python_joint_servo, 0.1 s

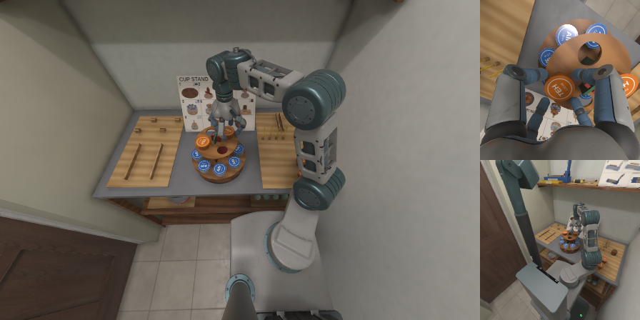R joints 29 -73 19 85 0 76 -28, 497 204 222, 0 0 -100, 30 95 0, 67, tips 0 -43 158, 43 0 157, 0 43 158, -43 0 157. Torso joints 591. Base. Camera 10 162 730, 54 -1 -84, -2 -100 0
arm.servo_j([0.502, -1.272, 0.337, 1.479, -0.006, 1.325, -0.492])
arm.gripper.move(0.067)
arm.move_thumb(0.000, -0.043, 0.158)
arm.move_index(0.043, 0.000, 0.157)
arm.move_middle(0.000, 0.043, 0.158)
arm.move_ring(-0.043, 0.000, 0.157)
torso.move(0.591)
base.move(0.000, 0.000, 0.000)

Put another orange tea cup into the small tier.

arm.servo_j([0.485, -1.249, 0.316, 1.447, -0.008, 1.380, -0.496])
arm.gripper.move(0.074)
arm.move_thumb(0.000, -0.047, 0.157)
arm.move_index(0.048, 0.000, 0.157)
arm.move_middle(0.000, 0.047, 0.157)
arm.move_ring(-0.046, 0.000, 0.157)
